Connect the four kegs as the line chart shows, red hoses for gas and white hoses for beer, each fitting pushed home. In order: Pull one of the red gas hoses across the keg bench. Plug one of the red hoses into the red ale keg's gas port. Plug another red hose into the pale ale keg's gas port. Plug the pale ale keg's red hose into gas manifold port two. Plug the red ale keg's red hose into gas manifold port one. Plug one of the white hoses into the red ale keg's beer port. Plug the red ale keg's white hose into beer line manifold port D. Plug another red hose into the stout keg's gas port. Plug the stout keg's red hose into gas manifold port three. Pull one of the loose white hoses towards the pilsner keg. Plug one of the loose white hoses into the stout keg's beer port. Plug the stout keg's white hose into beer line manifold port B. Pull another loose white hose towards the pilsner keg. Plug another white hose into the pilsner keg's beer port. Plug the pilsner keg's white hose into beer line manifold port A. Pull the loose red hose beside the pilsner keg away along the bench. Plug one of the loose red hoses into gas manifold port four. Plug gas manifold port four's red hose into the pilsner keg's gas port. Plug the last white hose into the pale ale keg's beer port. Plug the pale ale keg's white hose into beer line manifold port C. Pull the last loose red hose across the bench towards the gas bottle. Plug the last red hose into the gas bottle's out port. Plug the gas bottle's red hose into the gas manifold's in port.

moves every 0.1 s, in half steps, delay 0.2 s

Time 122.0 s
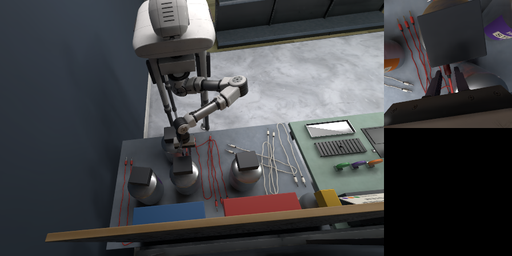C557 R471734358501598480400500493032e544669423

R592454423497490500500
R601472412494482499500e502504503
R603488408490476497500e499502496
R602518409486470495500e499510488
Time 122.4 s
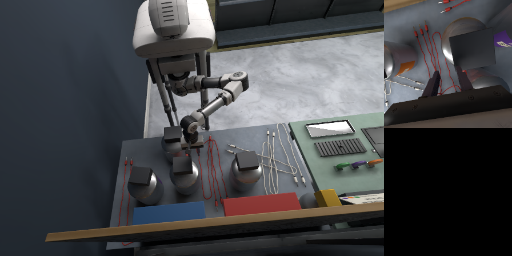C557 R486722346502598479401500489040e545669426

R595546416486466495500e501524482
R583580428486466495500e503538478
R569602438486470495500e504548475
R556618451488474494500e504558475
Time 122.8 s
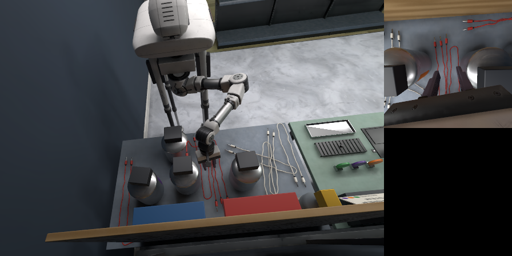C557 R506727328509596473405500468040e545673423

R548624457491476494500e500562470
R544628462491478494500e497566470
R541626464492480496500e494568469
R533616470492484496500e492562473
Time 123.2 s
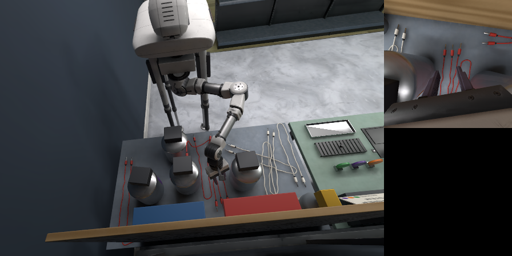C557 R518751318518593469413500451040e545685417

R524602475495488496500
R514578485
R506552491
R502526496
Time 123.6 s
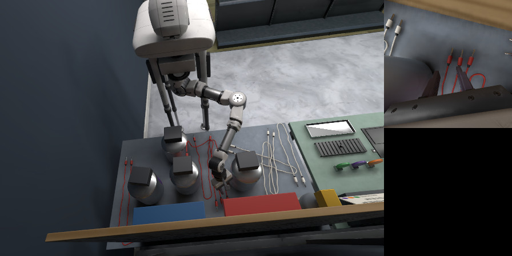C557 R524773312524592467418500442040e543697412

hold
hold
hold
hold
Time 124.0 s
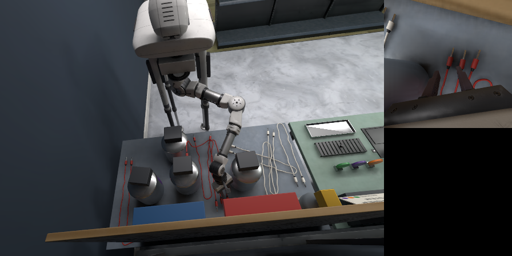C557 R525778311524591467418500442040e543699412

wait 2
R504520492498496501500
R507538482498492501500e488520481
R509550478500490500500
R510544480
R509540486500496500500
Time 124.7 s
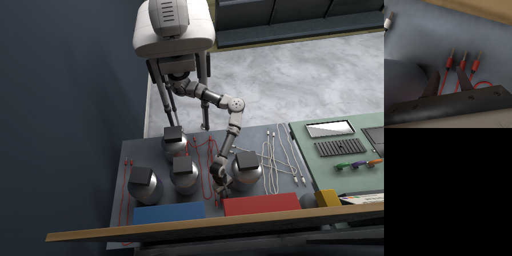C557 R526782309524591467420500439040e541703409

R509530488500498500460
R501518492
R497506492
hold
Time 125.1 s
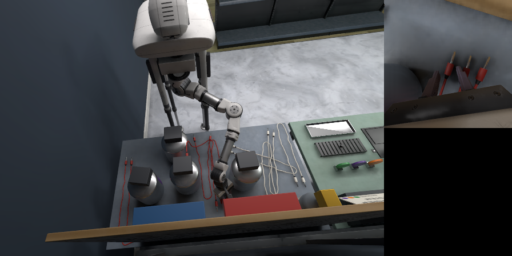C557 R527790306525591468422500437040e539707406

hold
hold
hold
hold
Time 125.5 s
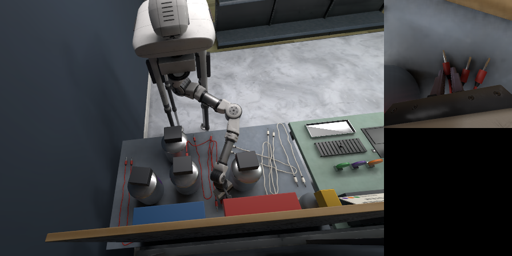C557 R527790305526591468422500437015e539707405

hold
hold
hold
hold
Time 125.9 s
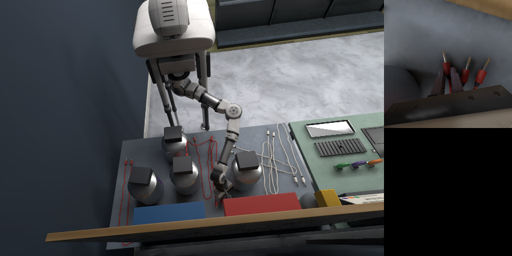C557 R527790305526591468422500437015e539707405

R500498500
R498480501
R496456505e509468508
R493432508
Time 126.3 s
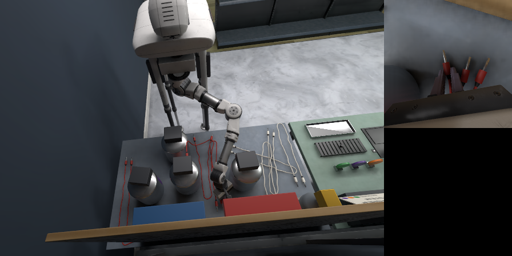C557 R527790305525591468422500437015e539707406

R490416510499500498500
R482404516495500496500
R474392525492500493500e515436526
R464384532490500493500e513422530
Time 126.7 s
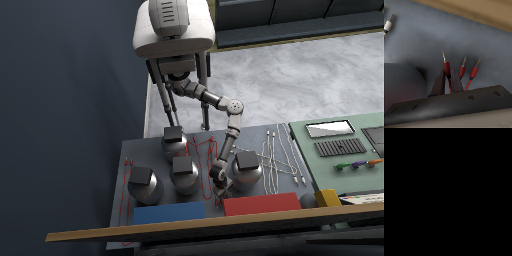C557 R525775307526591467422500438015e541698409

R455378536488500491500e508424527
R452376539487500490500e504426529
R452376539487500490500e498428524
R452376539487500490500e494426525
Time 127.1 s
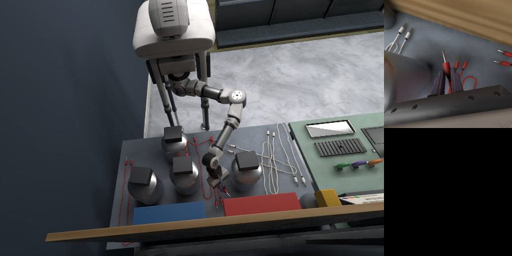C557 R517752314531586460422499438015e544683415

R450376540486500488500e491426524
R451376542486500488500e496454521
R456378545487500490500e500468523
R474388559490504493500e508472547
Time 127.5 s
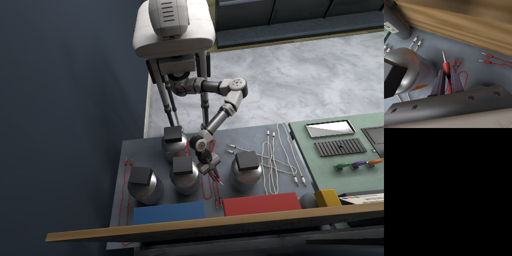C557 R508727322538579452422500438015e543669420

R500406577494512495500e525502574
R540450590500520500500e544542612
R572498593506524505500
R592536589512526506500
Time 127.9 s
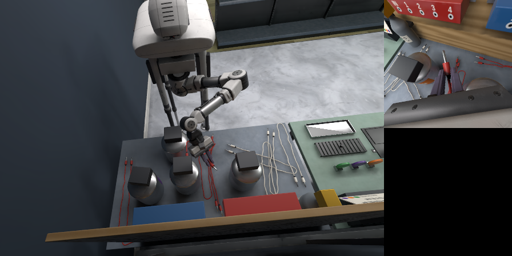C557 R506705338537574444417500444015e548670435

R597550582515526506500
R597556580515526506500e503576640
R597558580516526508500e490570630
R597558580518526507500e482564616
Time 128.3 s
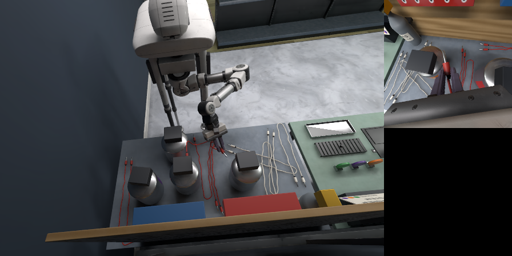C557 R522712353525580445409500458015e553686465

R597558580516526505500e476556598
R597558580517526502500e473546580
R595558576517524502500e475540566
R583562550516522501500e486532531
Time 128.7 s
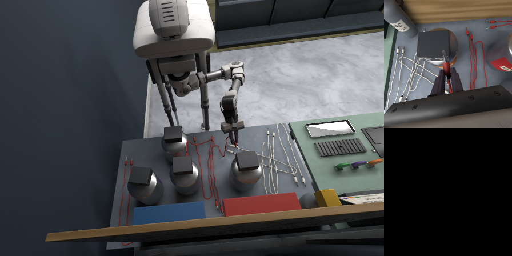C557 R542724369511586451403499476015e548698486

R568560517513518500500e499524498
R540544487e508512477
R518532474e511506472
R504512479502500499500e508502481
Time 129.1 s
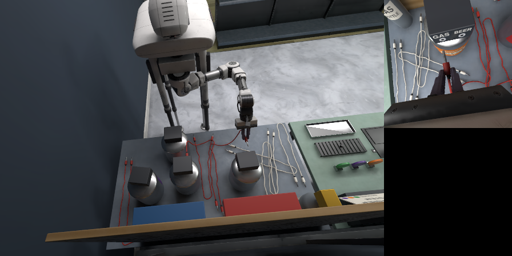C557 R558736377504591458400500490015e547703489

Re504500492
hold
hold
hold
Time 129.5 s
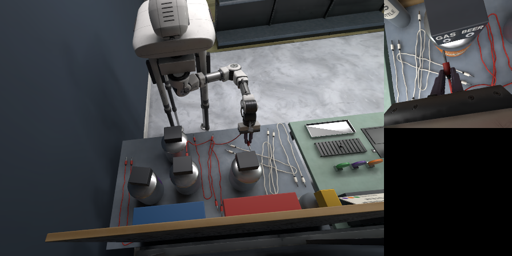C557 R559738374504591459400500491015e548704486

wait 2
R490496493
R482494486
R482494483
R489496486501500502500
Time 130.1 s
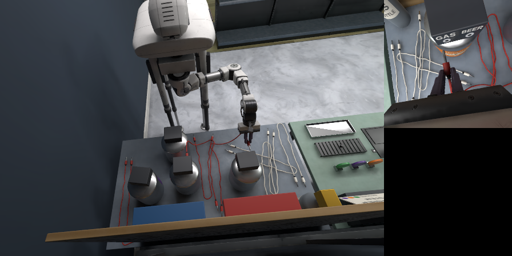C557 R558738373504591459400500490015e548703485

R496498488
R500498487
R502500486
R502500486
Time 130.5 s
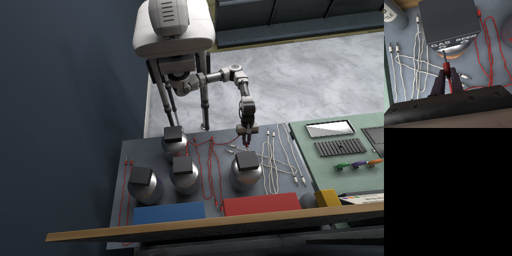C557 R556737370503591460400499490015e549703482

R501500492
hold
hold
R500500493
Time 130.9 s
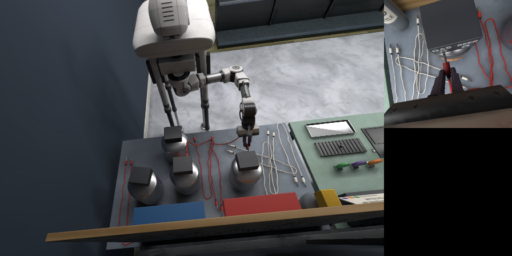C557 R556737368503592460400499490015e550702480

R501498484
R502498473
R503500468e508492471
R505500466
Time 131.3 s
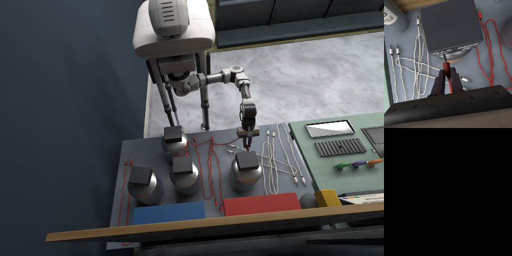C557 R556737366503592460400499490015e551702478

R502500473
hold
R500500490
hold
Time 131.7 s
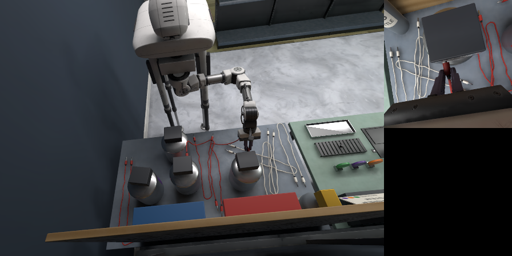C557 R557737362503592461400500490015e552701473

hold
hold
R500500493
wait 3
R501500494497500500515
hold
R499500496
hold
hold
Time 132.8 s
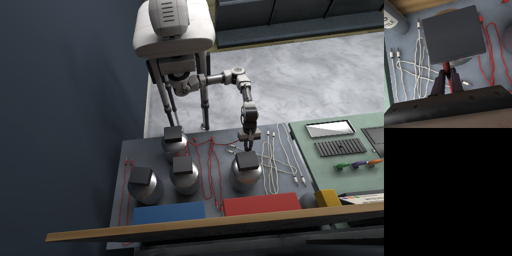C557 R557737361504592460400500490016e552701473

hold
hold
hold
R500484513
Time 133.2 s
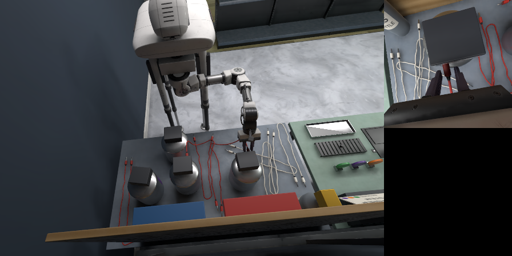C557 R557737361504591460400500490030e552701473

R496466521
R482448503502500499500
R464442472
R448446434504498499500e512444423
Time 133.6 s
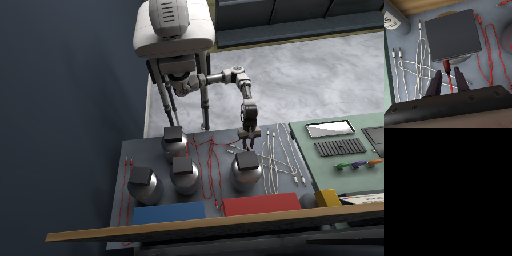C557 R555731363504591460400500490030e552699475

R440458410506498501500e511442394
R435470394506498501500e506454378
R434482389506498501500e497464372
R432496389506498501500e488472374
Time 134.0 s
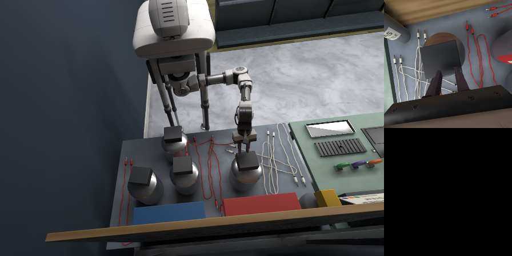C557 R544722347504593463401500489030e554688456

R433510390506498501500e480484377
R438536397e476506385
R445562406503498500500e474522399
R453588420503498500500e475532416
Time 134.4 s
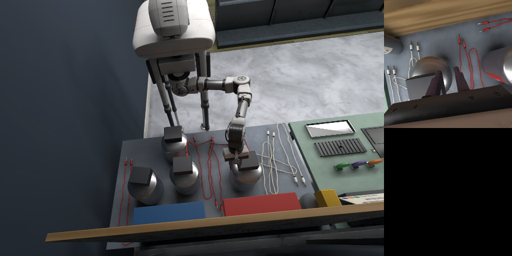C557 R530724325504594467401500488030e550685430

R458602431503500500500e475544426
R466614441503500500500e475550436
R468618447
R471620452502498499500
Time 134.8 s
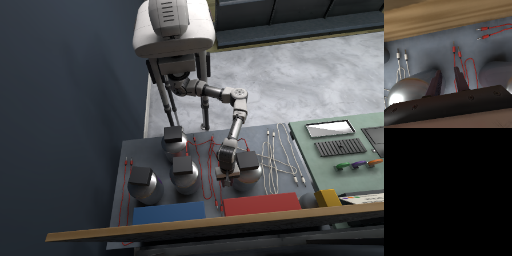C557 R521743310504595470401500487030e544693414

R474616455e471556454
R480608463e472552463
R490596473500500500500e477544472
R496574485
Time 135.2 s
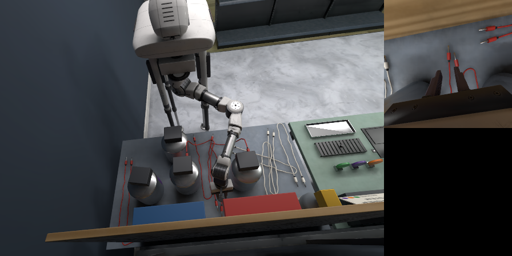C557 R516766301505596471401501486030e538704404

R501548492
R502522496
R500508500
hold
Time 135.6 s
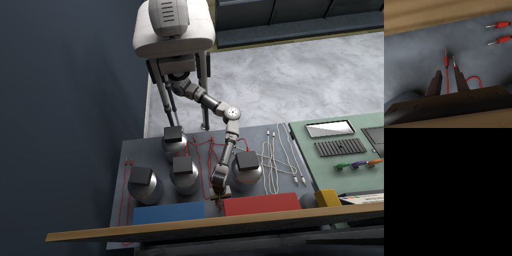C557 R515777298504596471401500486030e536710402

hold
hold
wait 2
R501508484501506502497
R503516468501510502500
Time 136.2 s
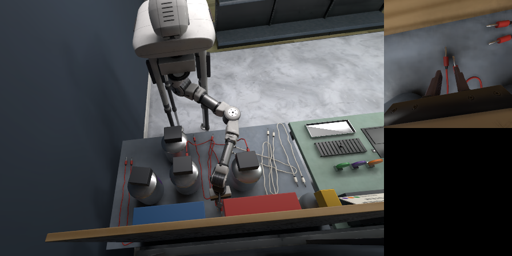C557 R515777298504596471401500486030e536710402

R505522456500514500500
R506524451500516500500
R506526451500518500500
R504526452498516501500
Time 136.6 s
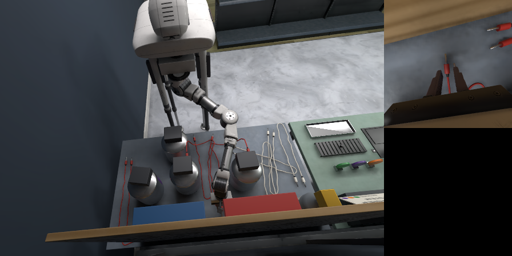C557 R516781290501596471400500495027e530713396

R503528468497510500500
R501532484499506498500
R502530496
R500526500e494506495
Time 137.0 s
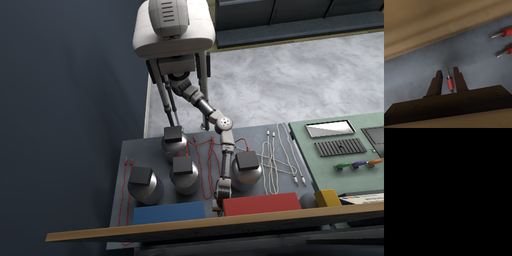C557 R516787283498596471400499504027e523716390

R501516502
hold
R502504499500498500473
hold
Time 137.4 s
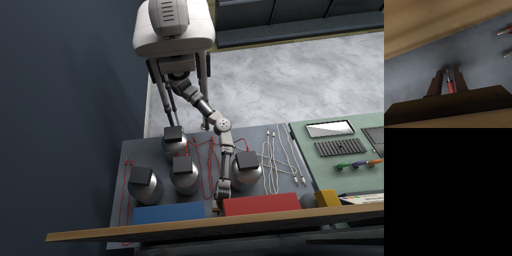C557 R516790283499596471400500504027e522717389

hold
hold
hold
hold
